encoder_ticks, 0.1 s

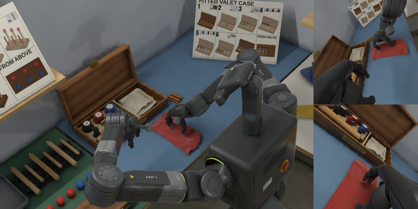R joints 87 38 -97 125 39 -86 94, 443 -100 33, 2 -1 -100, 100 -4 2, 58, tips 15 10 124, 24 83 126, 6 83 125, -10 40 66, -22 39 60. L joints 140 54 -130 119 -65 41 173, 431 158 183, 0 0 -100, -53 85 0, 43, tips 15 -18 124, 24 -76 125, 6 -76 125, -10 -40 66, -21 -40 59. Torso joints 230. Base. Camera -484 926 1496, 51 -51 -69, -73 -68 -5
3034,2480,948,3475,2488,1064,3119,58,15,10,124,24,83,126,6,83,125,-10,40,66,-22,39,60,3636,2666,572,3396,1308,2511,4012,43,15,-18,124,24,-76,125,6,-76,125,-10,-40,66,-21,-40,59,230,0,0,2048

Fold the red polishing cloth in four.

3019,2478,940,3467,2467,1073,3123,58,15,10,124,24,83,126,6,83,125,-10,40,66,-21,39,60,3635,2666,572,3396,1308,2511,4012,43,15,-18,124,23,-76,125,6,-76,125,-10,-40,66,-21,-40,59,230,0,0,2048
